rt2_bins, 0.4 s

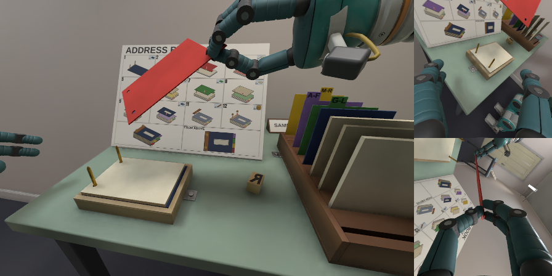R 438 19 242, 21 96 -18, -50 27 82, 0, tips 0 -6 144, 12 6 146, -12 6 146. L 362 315 107, 52 -73 -44, -71 -66 26, 126, tips 0 75 145, 12 -74 147, -12 -74 147. Base. Head 6 27. Camera 197 10 231, 89 10 -45, 11 -99 0

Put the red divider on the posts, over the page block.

0 101 154 98 151 156 93 255 128 128 128 128 128 128 128 128 128 128 128 128 128 128 128 0 128 128 128 128 128 128 128 128 128 128 128 128 128 128
